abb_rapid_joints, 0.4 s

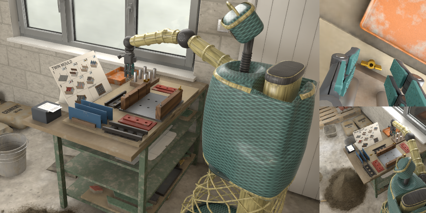R joints 110 11 15 40 -18 -72 -22, 1029 -312 833, -1 0 -100, 40 -92 0, 54. Torso joints 487. Base. Camera -481 1338 1654, 54 -72 -43, -79 -61 5
MoveAbsJ [110.5,10.8,14.7,40.2,-18.4,-72.2,-22.3], vmax, fine, tool0;
g_MoveTo 54.0;
Set_torso [487.0];
Set_base [0.0,0.0,0.0];

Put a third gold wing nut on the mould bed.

MoveAbsJ [106.6,10.2,14.9,37.9,-18.2,-70.5,-23.5], vmax, fine, tool0;
Set_base [-0.1,0.0,0.0];
